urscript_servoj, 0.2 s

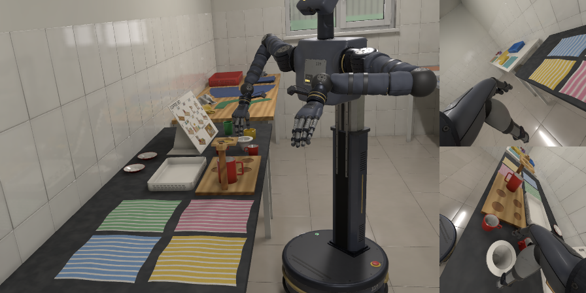R joints 65 121 -116 131 101 -12 -45, 225 -407 105, 0 0 -100, 88 48 0, 96, tips 15 -12 123, 24 104 125, 6 106 126, -10 40 66, -22 39 60. L joints 73 72 -75 122 35 -78 78, 552 357 283, 24 10 -97, -88 -39 -26, 96, tips 15 12 123, 21 -104 125, 4 -106 126, -13 -106 122, -28 -104 102. Torso joints 764. Base. Camera 1462 1301 706, -51 -80 -31, -83 56 -8
servoj([1.1316, 2.1100, -2.0305, 2.2842, 1.7551, -0.2049, -0.7775]) # right
rq_move(0) # right
set_thumb([0.015, -0.012, 0.123]) # right
set_index([0.024, 0.104, 0.125]) # right
set_middle([0.006, 0.106, 0.126]) # right
set_ring([-0.010, 0.040, 0.066]) # right
set_little([-0.022, 0.039, 0.060]) # right
servoj([1.2802, 1.2495, -1.3019, 2.1207, 0.6128, -1.3622, 1.3565]) # left
rq_move(0) # left
set_thumb([0.015, 0.012, 0.123]) # left
set_index([0.021, -0.104, 0.125]) # left
set_middle([0.004, -0.106, 0.126]) # left
set_ring([-0.013, -0.106, 0.122]) # left
set_little([-0.028, -0.104, 0.102]) # left
set_torso([0.764])
set_base([0.000, 0.000, 0.0000])

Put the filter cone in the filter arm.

servoj([1.1292, 2.1032, -2.0370, 2.2799, 1.7500, -0.1969, -0.7757]) # right
set_thumb([0.015, -0.011, 0.123]) # right
set_index([0.024, 0.106, 0.125]) # right
servoj([1.2800, 1.2488, -1.3021, 2.1199, 0.6124, -1.3623, 1.3564]) # left
rq_move(1) # left
set_index([0.021, -0.106, 0.125]) # left
set_middle([0.004, -0.106, 0.125]) # left
set_little([-0.028, -0.105, 0.102]) # left
set_base([0.000, 0.000, 0.0005])
